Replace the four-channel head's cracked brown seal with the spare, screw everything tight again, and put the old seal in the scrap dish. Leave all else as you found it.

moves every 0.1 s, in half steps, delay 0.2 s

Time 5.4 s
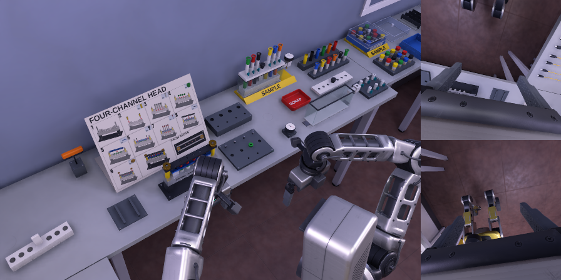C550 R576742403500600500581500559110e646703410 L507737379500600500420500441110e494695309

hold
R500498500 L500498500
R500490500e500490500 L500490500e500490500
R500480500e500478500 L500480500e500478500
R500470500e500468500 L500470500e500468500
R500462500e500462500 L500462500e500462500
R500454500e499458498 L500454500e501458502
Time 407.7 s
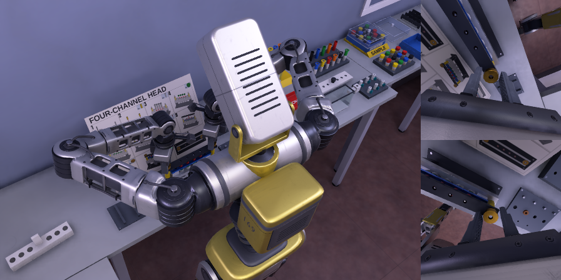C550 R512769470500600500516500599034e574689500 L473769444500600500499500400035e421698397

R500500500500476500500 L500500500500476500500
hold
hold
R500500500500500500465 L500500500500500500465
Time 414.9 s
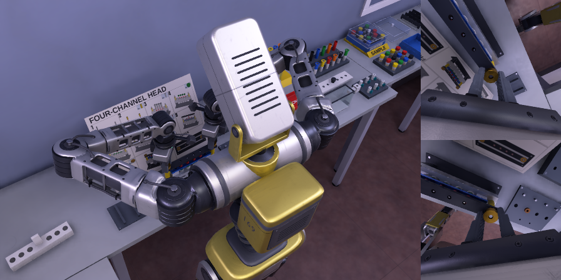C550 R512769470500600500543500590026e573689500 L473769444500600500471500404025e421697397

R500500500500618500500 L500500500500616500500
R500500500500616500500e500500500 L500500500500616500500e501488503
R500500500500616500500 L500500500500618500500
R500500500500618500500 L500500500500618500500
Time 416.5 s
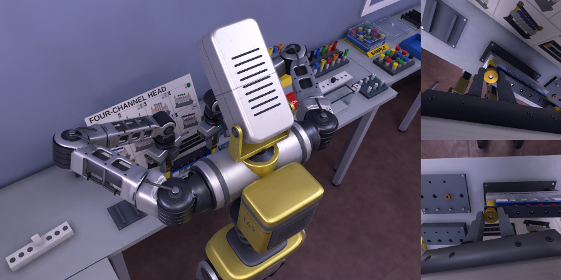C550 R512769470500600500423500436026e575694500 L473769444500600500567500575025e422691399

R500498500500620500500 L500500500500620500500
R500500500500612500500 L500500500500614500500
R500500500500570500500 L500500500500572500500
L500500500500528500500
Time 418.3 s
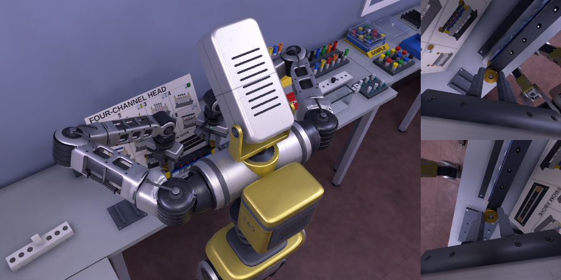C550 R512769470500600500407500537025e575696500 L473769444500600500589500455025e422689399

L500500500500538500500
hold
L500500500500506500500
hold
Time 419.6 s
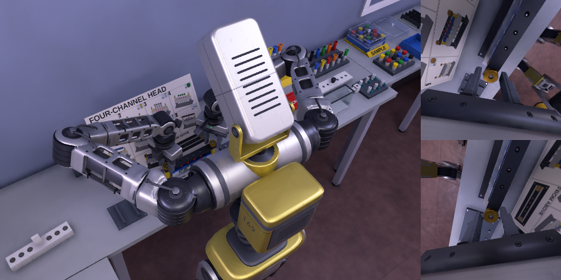C550 R512768470500600500408500538035e575696500 L473768444500600500576500436036e422689399

R513468509500468500500 L492452480500466500500e491468470
R525490517500438500500 L484464463500434500500e489474459
R535510526500412500500 L480476451500412500500e484484446
R540518530500396500500 L478482444500400500500
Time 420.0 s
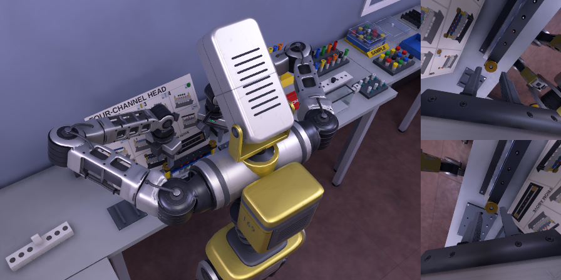C550 R513761471500600500404500527035e578692500 L472760441500600500584500446036e421684395

R544522532500388500500 L475482440500396500500
R544522532500386500500e551502496 L476482438498394499500
R544522532500388500497e548500494 L476484438498394499500
R544522532500388500500e549502492 L475484440499394502500e495500422
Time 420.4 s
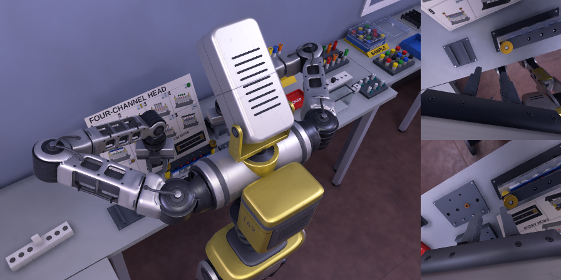C550 R522764477500600500411500454035e589693500 L467755430500600501599500516036e417682381

R545522533500386500500e547502491 L473484448499398502500e498504424
R544522532502386501500e547502488 L469484460498404499500e502508429
R542534531502390501500e541508489 L472488474498422499500e504508447
R540554530500394500500e534516492 L480492484499448502500
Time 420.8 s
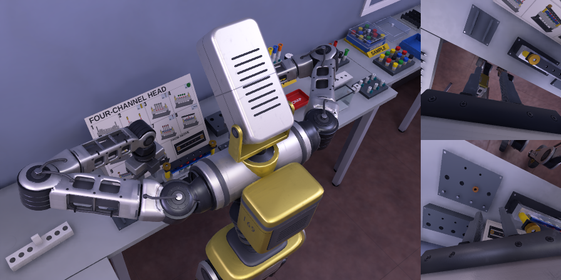C550 R533770485500600500487500401032e602693497 L461751416500600501550500587036e415683359

R532568524500418500500e516522494 L488496492499472502500
R520576513501452498500
R508568506501480498500 L498500499500498500500
R502548501500494500500
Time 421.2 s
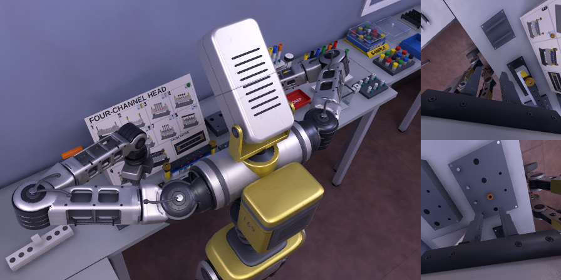C550 R541780490500600500549500413032e607696496 L457749413500600500518500598036e416684354

R500524500
hold
R498500499
R498500499
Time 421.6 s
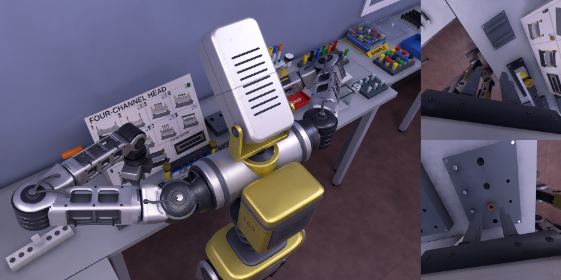C550 R542791491500600500557500418032e605701496 L457749412500600500517500599036e416684354

hold
hold
R500508500
R500518500
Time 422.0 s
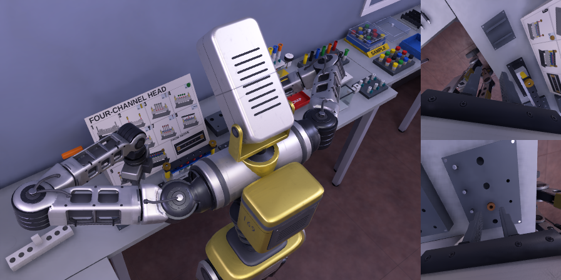C550 R542792491500600500557500418032e604701496 L457749412500600500517500598036e416684354

R500530500
R502538501
R500534500
R500522500
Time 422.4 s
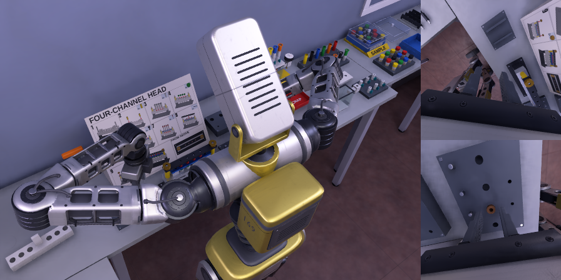C550 R542798491500600500557500418032e603704497 L457749412500600500517500598036e416684354

R500510500
hold
hold
R500500500
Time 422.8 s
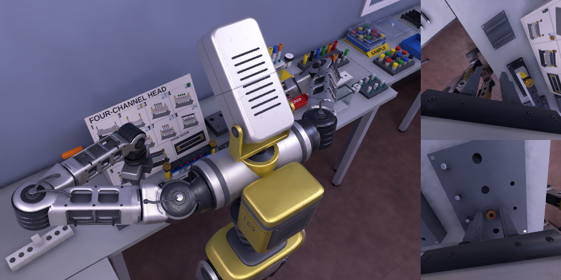C550 R542801491500600500557500418032e602706497 L457749412500600500517500598036e416684354

R500500500500500500467
hold
hold
hold
R500498500
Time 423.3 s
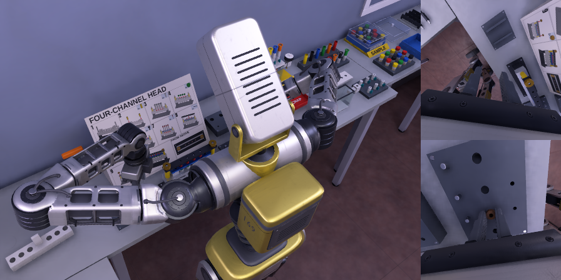C550 R542801491500600500557500418018e602706497 L457749412500600500517500598036e416684354

R500490500
R500476500
R500454500
R500434500e520462499
R504416505500498500500
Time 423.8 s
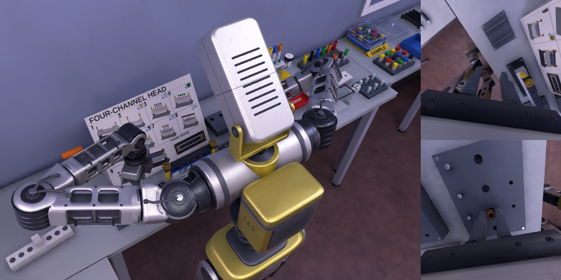C550 R542795491500600500557500418018e604703496 L457749413500600500517500598036e416684354

R510408509501496498500
R524420526502492497500
R536438543502488497500
R551462561503482495500
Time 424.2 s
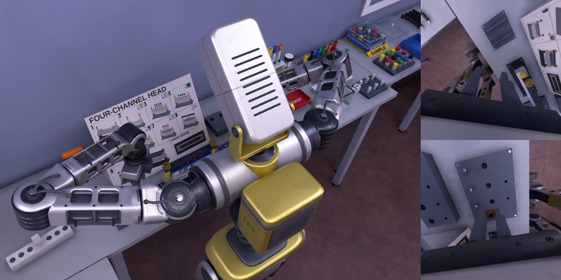C550 R543778493500600501559501419018e609696495 L457749412500600500517500598036e416684354

R562482573504478493500
R567494579506476492500
R569498580507474493500
R566498581509474494500e531496480
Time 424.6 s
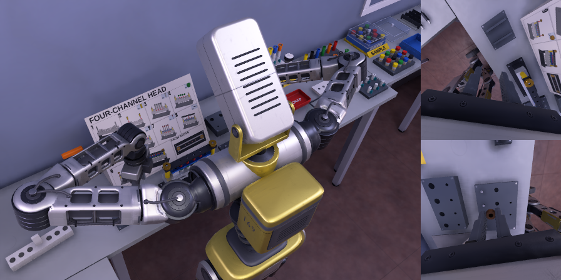C550 R556771506504600504570500428018e619693490 L457749412500600500517500598036e416684354

R566498581508476496500
R566500581508476496500
R567500579508474496500
R565498580509474494500
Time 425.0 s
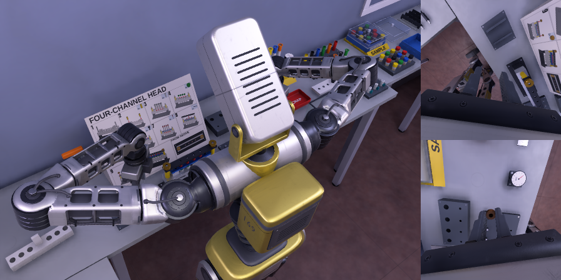C550 R571771524507599510582500443018e626693485 L456749412500600500517500598036e416684354

R566498581509476494500
R565498580509476497500
R565498580509474497500
R565498580509474497500
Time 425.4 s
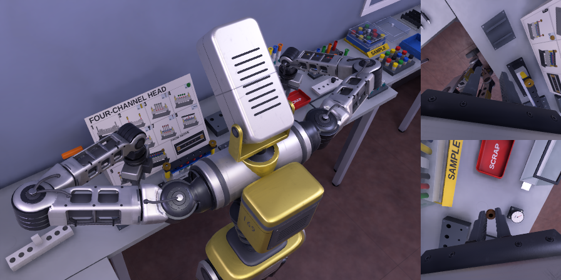C550 R588770544507598518592500461018e630694483 L457749412500600500517500598036e416684354

R562498576509476497500e488498507
R553506565507480497500
R540514551506484499500
R524534533506490499500
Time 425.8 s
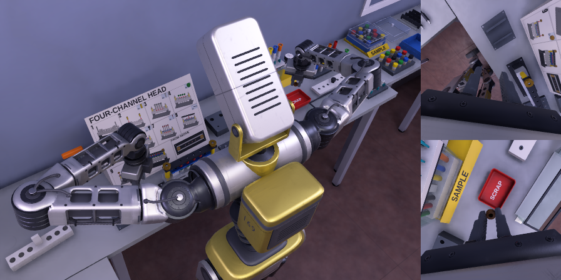C550 R600770558506597525597500476018e629695483 L457749413500600500517500598036e416684354

R510548517503494499500
R504544505
R502530501
R500514500
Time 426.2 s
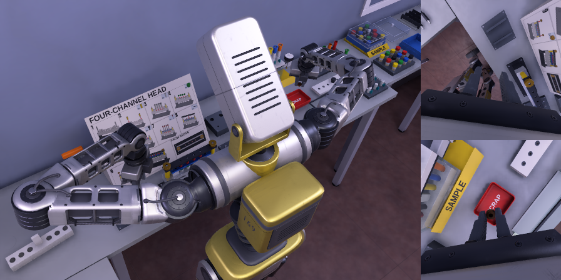C550 R605779564505596527599500483018e624698487 L457749413500600500517500598036e416683354

hold
hold
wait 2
R502510501
R502524501
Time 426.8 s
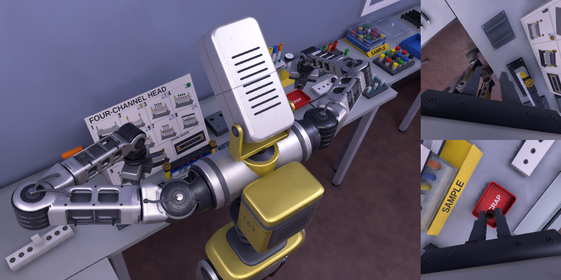C550 R605781564505596527599500483018e624698487 L457749412500600500517500598036e416683354

R503544502
R505560503
R505566503
R502562501
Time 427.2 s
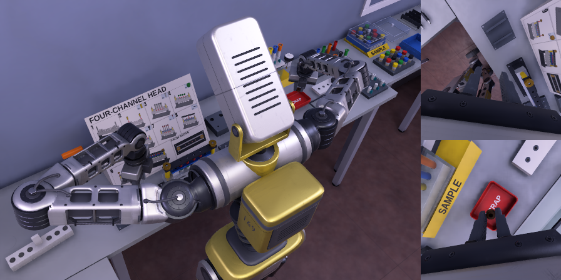C550 R606786565504596527599500483018e622700488 L457749412500600500517500598036e416683354

R501546498
R500528500
R500512500
R500504500
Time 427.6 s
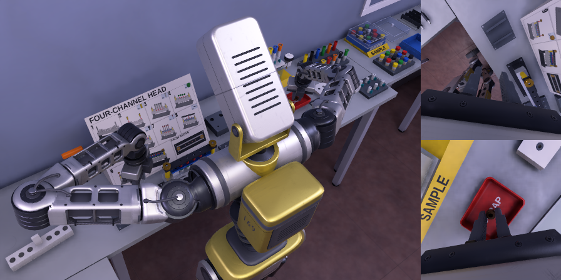C550 R607800565505596527599500483018e616708491 L457749413500600500517500598036e416683354

hold
hold
R500500500500500500510
hold
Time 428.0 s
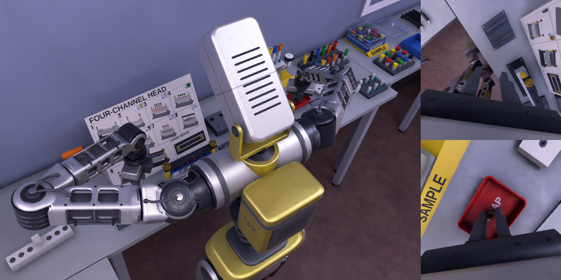C550 R606801565504596527599500483018e615708491 L457749412500600500517500598036e416683354

hold
hold
R500498500
R500490500
R500478500
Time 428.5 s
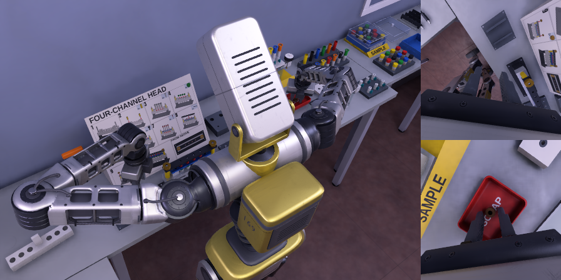C550 R606801565504596527599500483028e615708491 L457749412500600500517500598036e416683354

R500456500e517466497
R500436500e526462493
R501418498e536458483
R501406498
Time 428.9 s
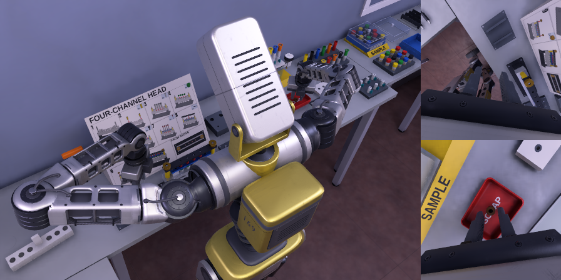C550 R606794565504596527599500483028e619702490 L457749413500600500517500598036e416684354

R499402494 L500500500
R497404486
R494414467
R490428443
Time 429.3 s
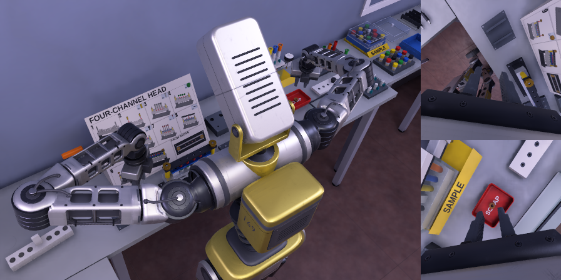C550 R606776564504596527599500483028e626696486 L457749413500600500517500598036e416684354

R488448425
R487462416
R487472419
R488478432
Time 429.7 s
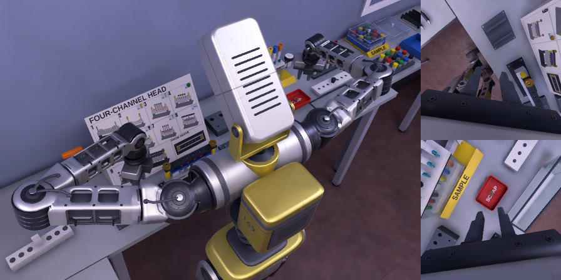C550 R604759551505596528599500483028e639695473 L457749413500600500517500598036e416684354

R494486452
R496492471
hold
R498500496
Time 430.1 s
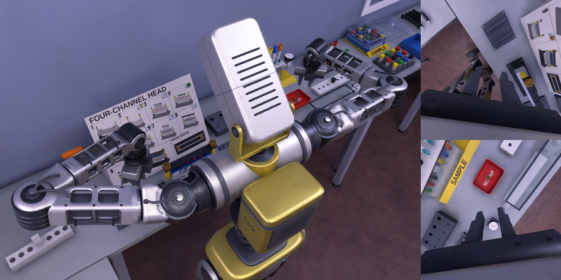C550 R602754538505596528599500483028e644697466 L457749413500600500517500598036e416684354

hold
hold
hold
hold
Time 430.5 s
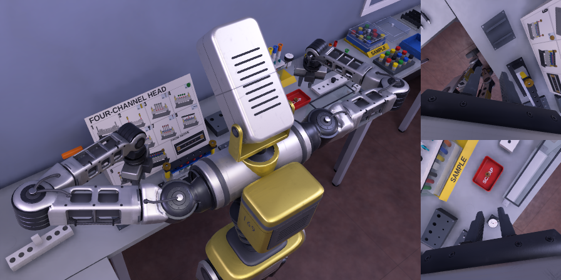C550 R601754537504596527599500483028e644697466 L457749413500600500517500598036e416684354

hold
hold
hold
hold
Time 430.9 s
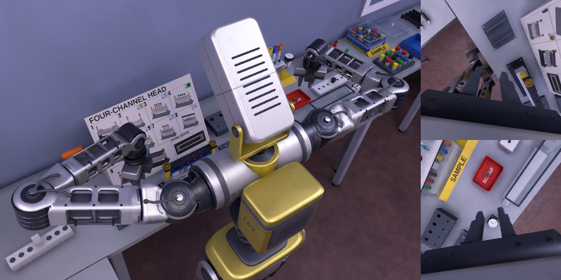C550 R601754537504596527599500483028e644697466 L457749413500600500517500598036e416684354

hold
hold
hold
hold
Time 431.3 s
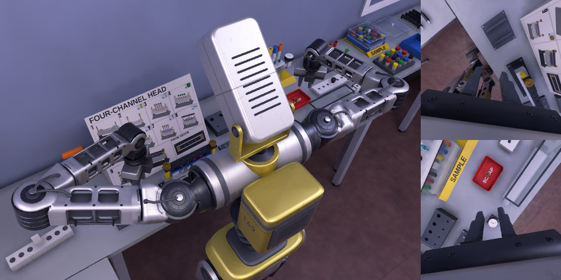C550 R601754537504596527599500483028e644697466 L457749413500600500517500598036e416684354

done
